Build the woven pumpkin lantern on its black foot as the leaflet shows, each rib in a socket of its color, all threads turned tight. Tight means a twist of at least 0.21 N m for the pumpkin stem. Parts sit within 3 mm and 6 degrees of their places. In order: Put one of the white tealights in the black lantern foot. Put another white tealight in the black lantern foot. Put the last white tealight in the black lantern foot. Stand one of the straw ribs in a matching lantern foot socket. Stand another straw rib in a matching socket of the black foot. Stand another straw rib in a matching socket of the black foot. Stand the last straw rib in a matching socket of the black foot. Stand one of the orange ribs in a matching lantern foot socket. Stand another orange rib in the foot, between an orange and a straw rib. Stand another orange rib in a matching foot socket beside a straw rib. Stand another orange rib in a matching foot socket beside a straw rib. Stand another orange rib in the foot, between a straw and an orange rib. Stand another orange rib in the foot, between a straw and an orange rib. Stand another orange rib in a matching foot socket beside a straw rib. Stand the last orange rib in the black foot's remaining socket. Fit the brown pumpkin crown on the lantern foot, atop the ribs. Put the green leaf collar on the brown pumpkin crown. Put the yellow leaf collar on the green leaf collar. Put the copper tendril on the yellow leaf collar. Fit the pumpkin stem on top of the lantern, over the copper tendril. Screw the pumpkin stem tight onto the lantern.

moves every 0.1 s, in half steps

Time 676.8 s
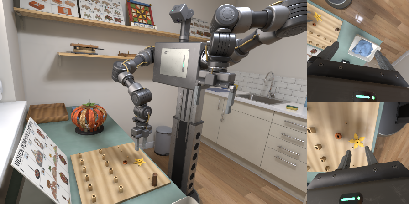C514 R491625464500600501571499571042e455525502 L554541396500600500570500429110e613460406

hold
R500502500
R500516500
R497534500
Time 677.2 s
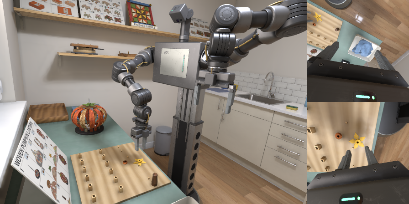C514 R491626464500600500571500571042e455525502 L554541396500600500570500429110e613460406

R497556500
R498568499
R500562500e524554511
R499552502e519546512
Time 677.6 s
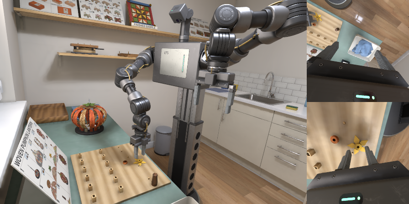C514 R491638463500600500571499571042e460535504 L554541396500600500570500429110e613460406

R499540502e517534508
R500532500499500502500
R500516500
hold
